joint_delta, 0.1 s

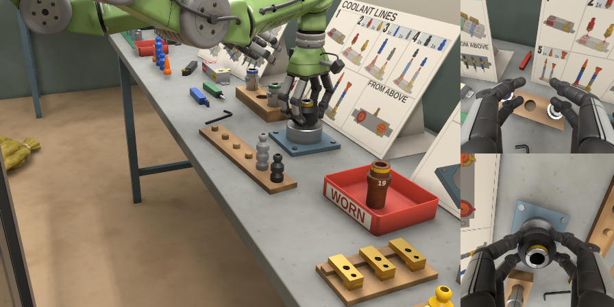R joints -22 23 26 49 139 120 -37, 565 3 70, 0 0 -100, -95 -31 0, 39, tips 19 -28 146, 18 28 146, -18 26 145, -18 -27 146. L joints -7 -42 66 76 140 60 -76, 567 222 155, 76 23 -60, 29 -96 0, 37, tips 18 27 146, 18 -26 146, -18 -31 147, -18 31 146. Torso joints 832. Base. Camera 63 -880 456, 31 84 -43, 94 -35 0

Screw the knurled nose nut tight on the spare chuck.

R501509475525493512757485t499533485i500455477m500457478r500544477 L499499500501499500501501t500500500i500500500m500500500r500500500 B500500500
